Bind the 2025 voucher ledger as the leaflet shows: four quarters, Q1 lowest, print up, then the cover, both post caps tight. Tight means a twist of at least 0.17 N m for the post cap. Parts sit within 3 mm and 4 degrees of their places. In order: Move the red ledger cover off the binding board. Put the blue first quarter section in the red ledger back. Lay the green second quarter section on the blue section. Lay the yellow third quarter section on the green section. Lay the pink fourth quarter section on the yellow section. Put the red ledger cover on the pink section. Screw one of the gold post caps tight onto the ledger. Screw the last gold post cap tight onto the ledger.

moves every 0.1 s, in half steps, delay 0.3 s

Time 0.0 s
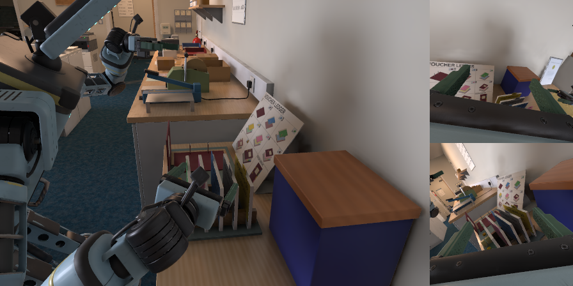C525 R499583384531507595592522468110e414616322 L462530510594508467468491406110e381577579

hold
R500494500 L500494500e494488503
R500478500e497474492 L498478498e485464506
R500460500500500498500e497454488 L496460499e479444507
R498450500e499446488 L496448500500500498500e480434504
R498446500e500446488 L500444500e486436502
R500452500e501450492 L500452500e490444501
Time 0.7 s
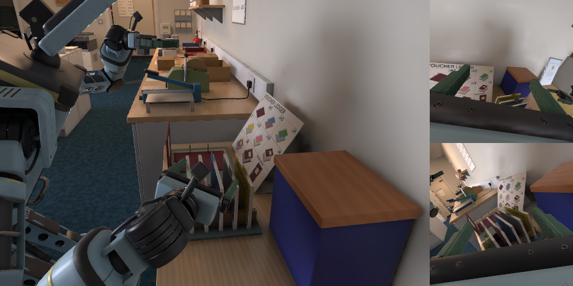C525 R499578384532507595592522468110e414611320 L462526510594507467468491406110e379570580

R502460500e497454494 L500460500e488450500
R500468500e496456497 L502470502e484454500
R500482500e492462499 L504484501500500502500e480462501
R502498500500500502500
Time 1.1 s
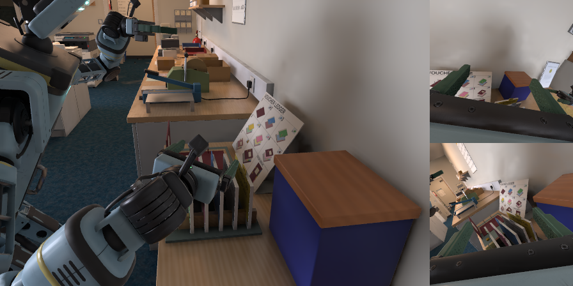C525 R498567384532507595592521468110e414600318 L462515510594507467468491406110e376557580

L502504500
R500502500
hold
hold
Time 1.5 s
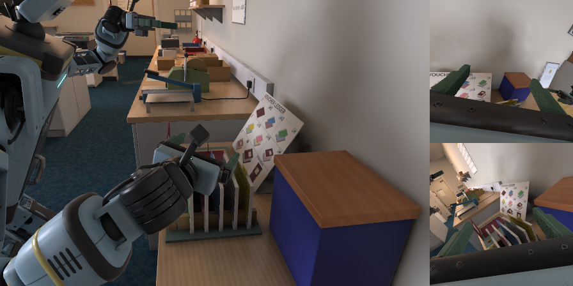C525 R499566384531507595592523468110e413595318 L462513510594508467468491406110e373552580

B501502498
B503507491
B507515480
B510523470
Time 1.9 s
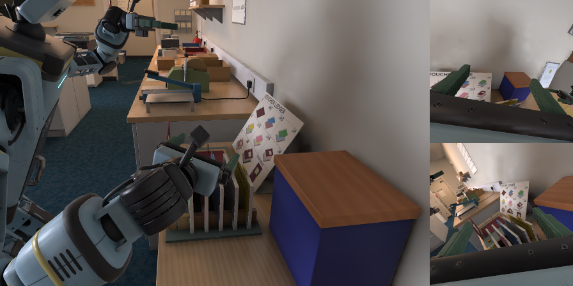C525 R498565384532507595592522468110e413595318 L462513510594507467468491406110e374552581

B513528463
B514530461
B513528463
B511524468
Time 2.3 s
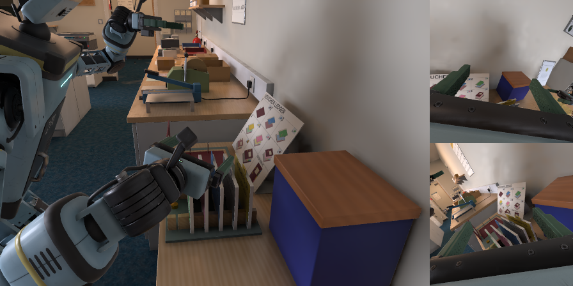C525 R495565382539507592589522460110e404595324 L469513511591507460460491409110e387552588

B508518476
B505510486
hold
hold
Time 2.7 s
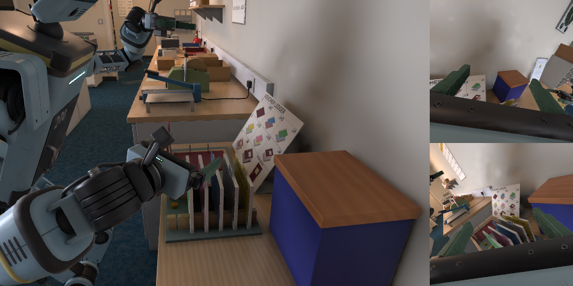C525 R490565381548507587585522452110e394595331 L477513512587507451452490413110e403552596

hold
hold
hold
hold
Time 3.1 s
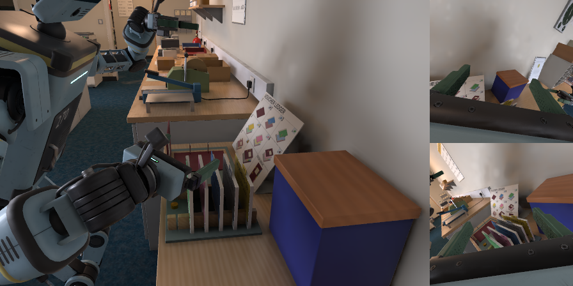C525 R490565380549507587584522451110e394595332 L478513510586507450451491413110e404552596

hold
R499500510507500505500 L500510512498500500500
R499500524515500510500 L500524528496500499500
R500500544526500517500 L500540546492500497500
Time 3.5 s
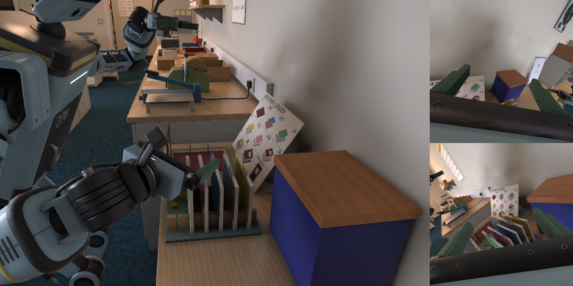C525 R490565380549507587584522451110e394595332 L478513511586507450451491413110e404552596

R501500558535500524460 L499552559490500497500
R503500570544500529460 L496558565490498497500
R502500576548500532460 L494560565490498497500
R502500578549502534460 L494560561492498499500
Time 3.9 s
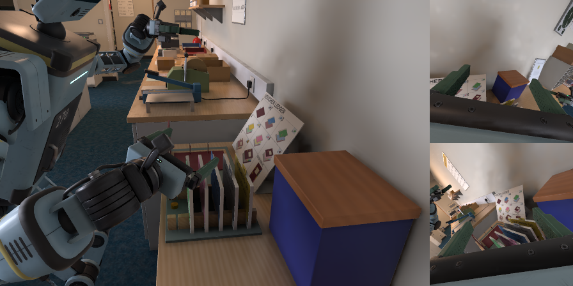C525 R490565389548497588581541457105e393599335 L478521520587504450451486414110e390556602

R502502578547502534460 L493558555494498499500
R502506578547502534469 L492556545496500500500
R500508579547502534500 L493554537498504502500
R498510581547504536500 L496546529500506502500
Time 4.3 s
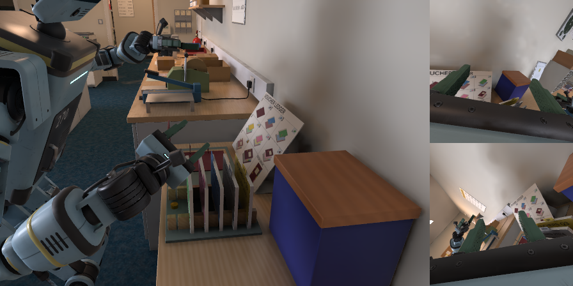C525 R491565406552478583566572477047e393606341 L477534534587499452452482414110e369552606

R497510585547504536500 L499538520500508502500
R495512585543502535500 L500528514500506502500
R494514583541500535500 L501518510500504502500
R492516580537500536500 L501514506500504502500
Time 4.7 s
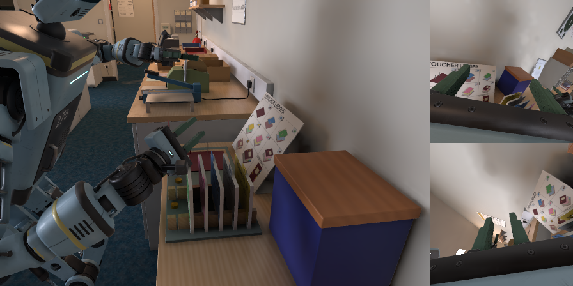C525 R490567424561466571544590505031e394611347 L476544540585500448449480416110e361546606

R488518580531500538500 L499514506502504502500
R485520587526498543500 L500522512504506503500
R483524591520496550500 L500534516505512507500
R479526593513494555500 L498544518510514513500e502496500
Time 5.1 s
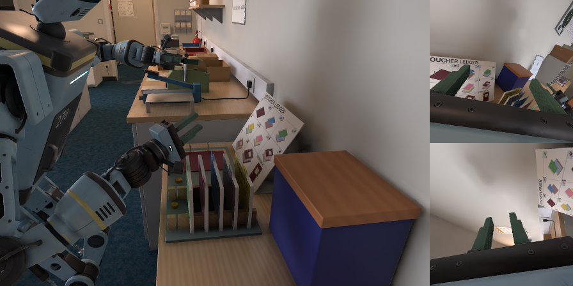C525 R489570442571465561518593532031e403611350 L476548542584502445446480418110e360544606

R478528594503490556500 L497552523514514518500e502492500
R473526590497488557500 L493554527519514524500e502478500
R470526584491486558500 L491560527522510530500e508450497
R466524579487484558500 L486558530526506533500e507422493
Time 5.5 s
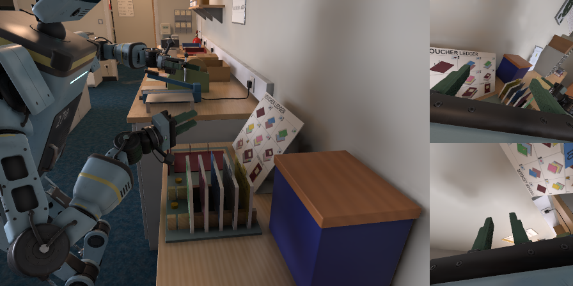C525 R484576462578488562481589542031e420610359 L475556546578512438441481422110e360543606

R463524573483484557500 L480564535533500536500
R460522568479484555500 L473566542537492538500
R457520562477482555500 L466568549539486537500
R455520558476482553500 L460564549538480531500
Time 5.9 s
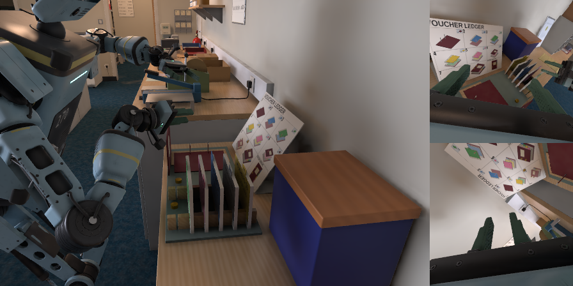C525 R477581479568525569441575530031e436606374 L472569553568542440441482421110e362527604

R455520556474484552500 L457558546535476526500
R452518554472484552500 L464542537529478519500
R450520551472484552500 L473526528520484512500
R448526553470484550500 L486514516511492505500
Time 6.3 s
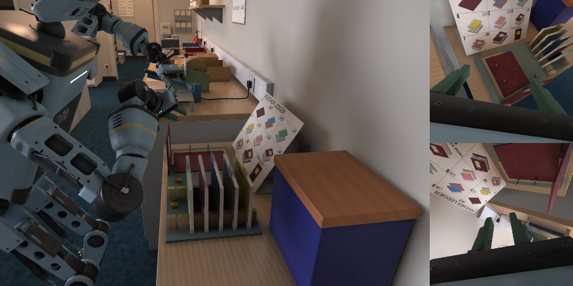C525 R468586492542560568414550510031e448599392 L464583563561571465457493410110e367501593

R450530553470486546500
R456540554473488540500
R464550551480490531500
R479550539488494518500
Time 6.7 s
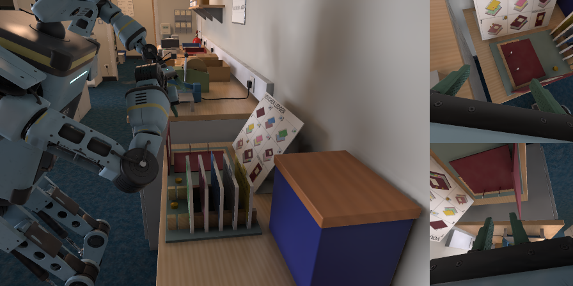C525 R457591503509583555402515492031e452592412 L460587567560577477463500407110e371492587

R491542525
R498530514
R499518508
R500508504
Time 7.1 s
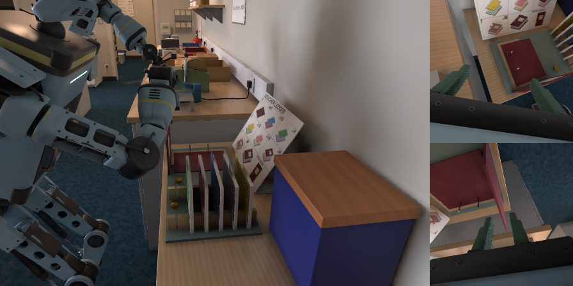C525 R452601512493589546401499486031e449592421 L460587567560577477463500407110e371492587

R500504502
hold
hold
hold
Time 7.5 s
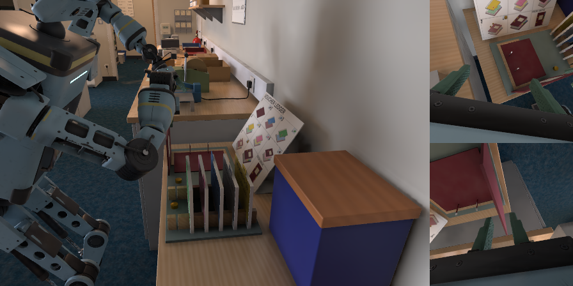C525 R452604513494589546401500487031e448593421 L460587567560577477463500407110e371492587

R502510504
R503524510500502500500
R504536514
R502540516498500498500
R500542518
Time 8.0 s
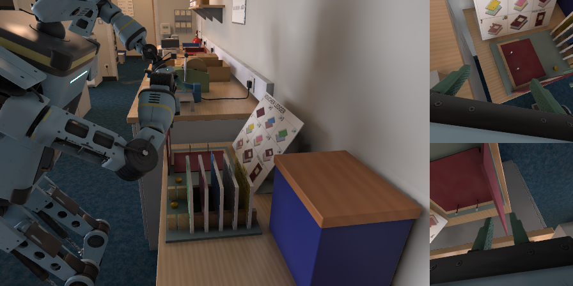C525 R453606514494589546401500487031e447594421 L460587567560577477463500407110e371492587

R499540520
R498530516
R497522510
hold
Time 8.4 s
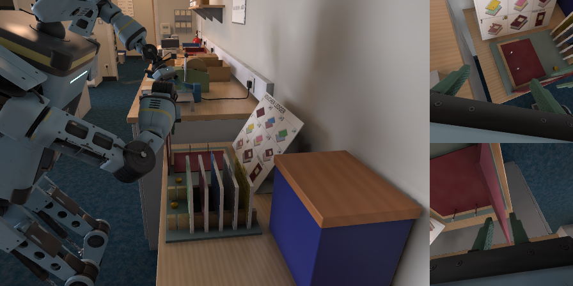C525 R453615518494589545401500487031e445596423 L460587567560577477463500407110e371492587

hold
hold
R502500500500502500470
hold
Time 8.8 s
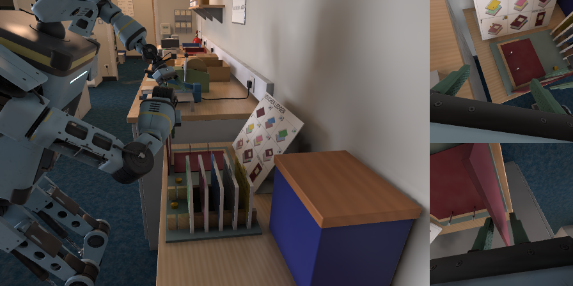C525 R452618520494589545401500487031e444597424 L460587567560577477463500407110e371492587

hold
hold
hold
hold
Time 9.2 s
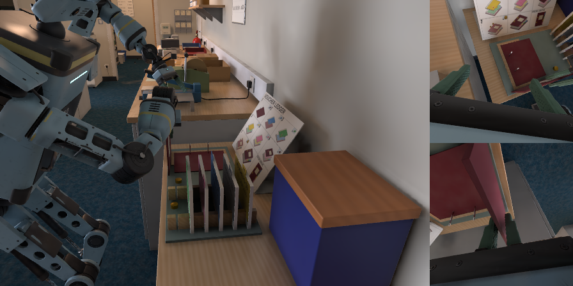C525 R453618520495589545401500488005e444597424 L460587567560577477463500407110e371492587

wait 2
R500486500
R500466500
R500440500502500498500
R501424496503500494500
R506424483509498475500
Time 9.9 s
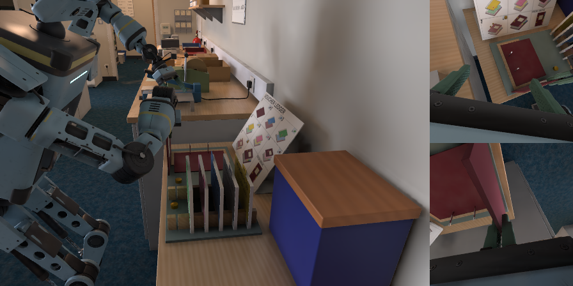C525 R453616519495589545401500488005e445596424 L460587567560577477463500407110e371492587

R512436470515498456500
R518456464520498447500
R519470459519494445500
R517480458519490443500
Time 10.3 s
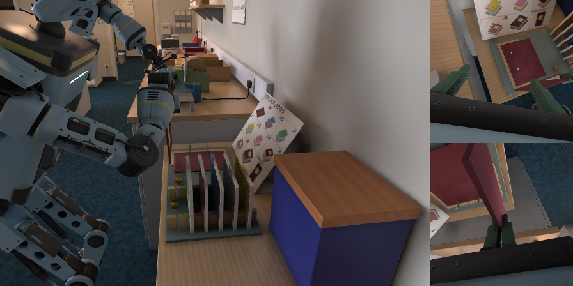C525 R454601517506587549402514488005e449592421 L460587567560576476463500407110e371493587

R517484456519488445500
R516488452519486445500
R514490450519482445500
R511490446518478447500
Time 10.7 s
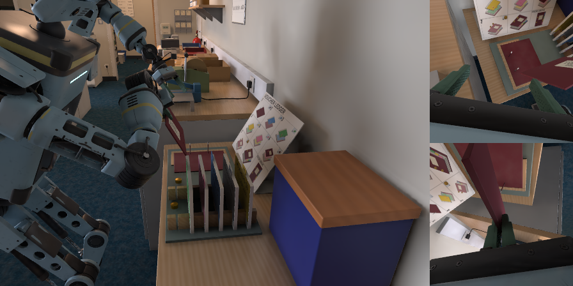C525 R457595508537569562417555488005e451594405 L460587567560576476463500407110e371493587

R511492444514476448500
R511492442512474450500
R506494439512470452500e474474376
R504494437508468455500
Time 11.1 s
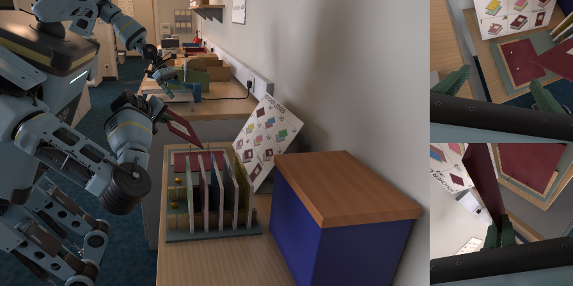C525 R460593497549542577447584488005e448596381 L460587567560576476463500407110e371493587

R504496439507468457500
R504496439505468459500
R502500437501466464500
R502498435499466464500
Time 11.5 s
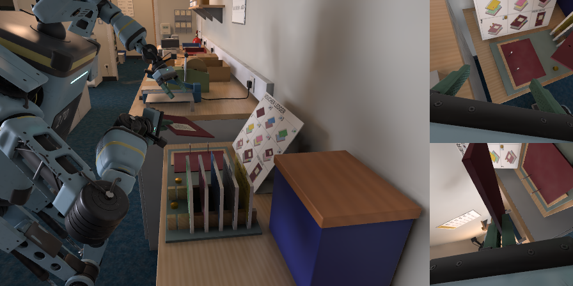C525 R461591484541520589483598486005e442589356 L460587567560576476463500407110e370493587

R500498434500464466500
R499500428498462466500
R500500423496462466500
R502502417492460467500
